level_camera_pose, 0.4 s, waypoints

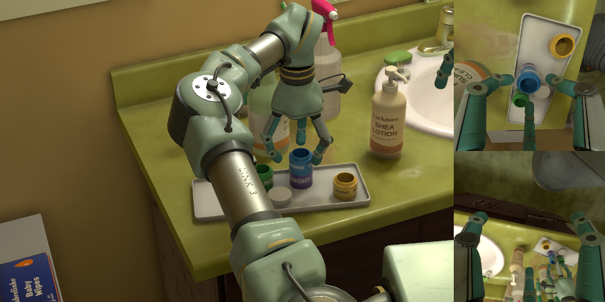R 348 597 982, 0 100 0, -100 0 -6, 142, tips 0 -82 147, 71 41 147, -71 41 147. L 82 774 1135, 0 100 0, 74 0 -68, 61, tips 0 39 146, 33 -20 146, -34 -19 147. Base. Camera 853, -3 56 83, 100 6 0
R587649496500600500400500494142t500500500i500500500m500500500 L521693534500600500574500432061t500500500i500500500m500500500 B500500500

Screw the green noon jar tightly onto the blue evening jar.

L512688530500600500595500531052t500494499i494504499m507503499
